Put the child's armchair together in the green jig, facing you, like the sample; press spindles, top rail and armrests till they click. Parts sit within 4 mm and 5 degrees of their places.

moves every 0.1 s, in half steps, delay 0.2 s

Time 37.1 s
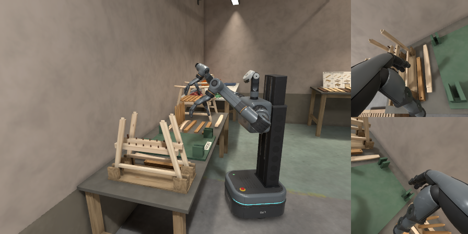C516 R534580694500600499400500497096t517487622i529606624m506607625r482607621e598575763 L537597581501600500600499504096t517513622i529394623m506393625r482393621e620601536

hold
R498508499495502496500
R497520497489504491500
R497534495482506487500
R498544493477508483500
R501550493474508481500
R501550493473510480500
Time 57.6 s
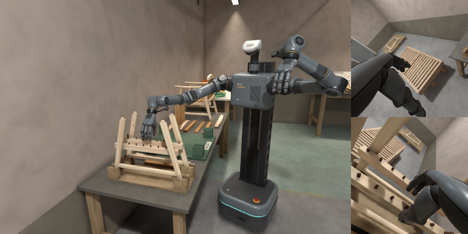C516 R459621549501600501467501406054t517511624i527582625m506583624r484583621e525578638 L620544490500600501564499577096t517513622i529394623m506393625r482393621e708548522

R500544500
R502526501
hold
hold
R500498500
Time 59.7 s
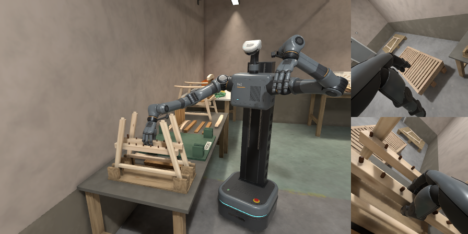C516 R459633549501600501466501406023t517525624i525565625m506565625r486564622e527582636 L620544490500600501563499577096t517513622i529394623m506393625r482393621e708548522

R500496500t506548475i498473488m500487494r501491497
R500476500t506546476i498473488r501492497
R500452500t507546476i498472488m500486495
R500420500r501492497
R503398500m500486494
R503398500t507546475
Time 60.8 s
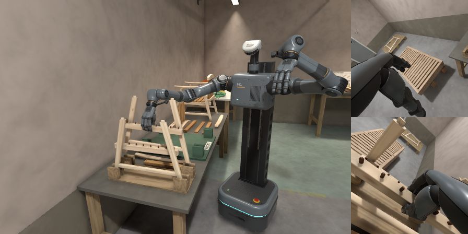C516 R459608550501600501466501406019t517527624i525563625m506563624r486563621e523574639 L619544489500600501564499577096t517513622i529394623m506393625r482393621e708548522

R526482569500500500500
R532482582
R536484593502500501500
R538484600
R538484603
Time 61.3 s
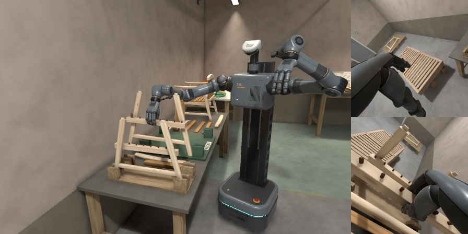C516 R465604566501600500466501406019t517527623i525563625m506563624r486563621e522577658 L619544490500600501564499577096t517513622i529394623m506393625r482393621e708548522

R538486603
R540486602
R540486602503500500500
R538486603
R538486603502500501500
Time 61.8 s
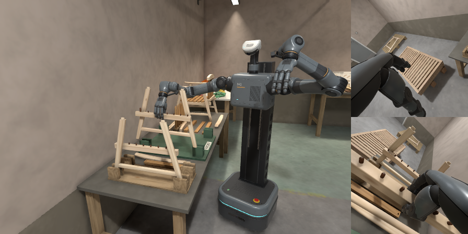C516 R475601594500600500466500406019t517527624i525563625m506563624r486563621e528576687 L619544490500600501564499577096t517513622i529394623m506393625r482393621e708548522

R537486602502500501500
R536488603
R536488603504500501500
R534490605503500503500
R534490605503500503500e573528546
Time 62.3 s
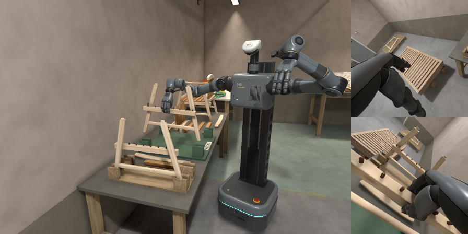C516 R486599621498600500466500406019t517527624i525563625m506563624r486563621e543578709 L619544490500600501563499577096t517513622i529394623m506393625r482393621e708548522

R536492606e576526540
R536494606504500501500e575522535
R535494608503500503500e578522529
R535494608503502503500e577520523
R534494605e574516518
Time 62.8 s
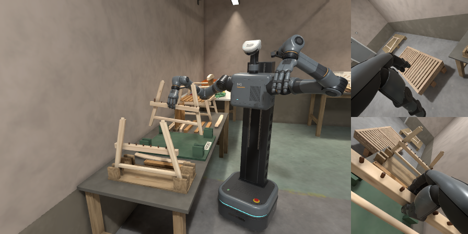C516 R495598648495600502466500406019t517527624i525563625m506563624r486563621e564587720 L619544490500600501564499577096t517513622i529394623m506393625r482393621e708548522

R534496605503500500500
R534496605504500501500
R535498608
R535500608502500501500
R533502604502500501500
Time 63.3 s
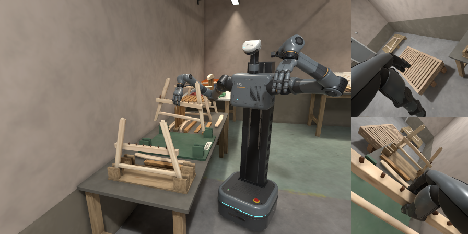C516 R505597675493600503466500406019t517527624i525563625m506563624r486563621e584592724 L619544490500600501563499577096t517513622i529394623m506393625r482393621e708548522

R532506598
R528508584503502500500
R523508566
R513504537502500501500
hold
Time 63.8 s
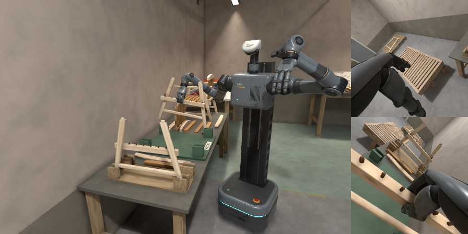C516 R512599700491600503466500406019t517527624i525563625m506563624r486563621e598594724 L619544490500600501564499577096t517513622i529394623m506393625r482393621e708548522

hold
Rt508546475r500494498
hold
R502494501503500500500
R503494500504500498500
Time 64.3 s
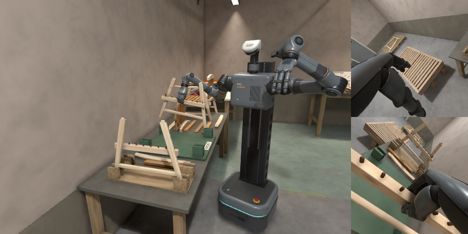C516 R513600703490599503466499406019t517527624i525563625m506563624r486563621e600594724 L619544490500600501563499577096t517513622i529394623m506393625r482393621e708548522

R503494497504498495500
R504492495502498494500
R504492495502498494500
R503492497503498497500
hold
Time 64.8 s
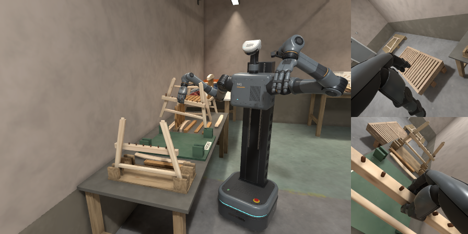C516 R514600703493600505467502406019t518527624i525563625m506563624r486562621e599593724 L619544490500600501563499577096t517513622i529394623m506393625r482393621e708548522

hold
hold
hold
R503496500
R506496500
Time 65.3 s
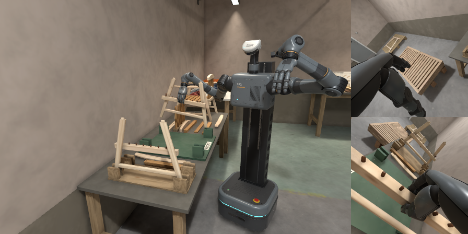C516 R514600702494600505468503405019t518528624i525563625m506563624r486562621e599592725 L619544490500600501563499577096t517513622i529394623m506393625r482393621e708548522

Rt505546475i498472486
hold
hold
R500494500501498498500
R498492499500494497500
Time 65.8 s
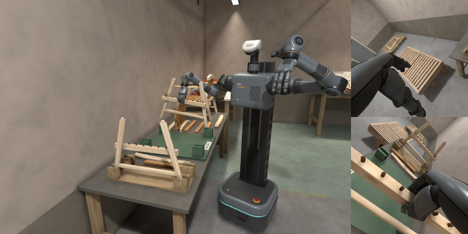C516 R514600702494600505468503405019t518527624i525563625m506563624r486562621e599592725 L619544490500600501563499577096t517513622i529394623m506393625r482393621e708548522

R498492499500494497500
R498494499500494497500
hold
hold
hold
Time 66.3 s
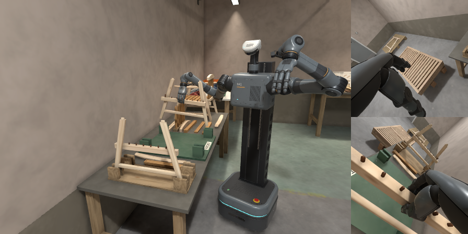C516 R514600702496600504472503404019t518527624i525563625m506563624r486563621e597591725 L619544490500600501564499577096t517513622i529394623m506393625r482393621e708548522

R501494498502502501500
R501494498503504503500
R504494498505504504500
R504494498503504503500
hold
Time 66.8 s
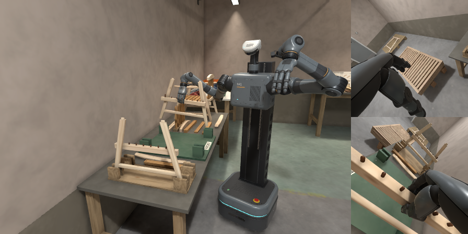C516 R514600702495600505471504405019t517527623i525563625m506563624r486563621e597591725 L619544490500600501563499577096t517513622i529394623m506393625r482393621e708548522

hold
R501496498502500501500
hold
hold
R503510500
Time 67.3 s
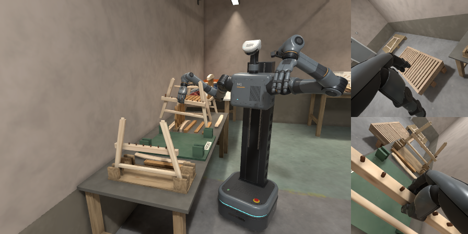C516 R514600702493600506469504405019t517527624i525563624m506563624r486563621e599592725 L619544490500600501563499577096t517513622i529394623m506393625r482393621e708548522

R504526498
R504532498
R504530498
R507530498
R508532496
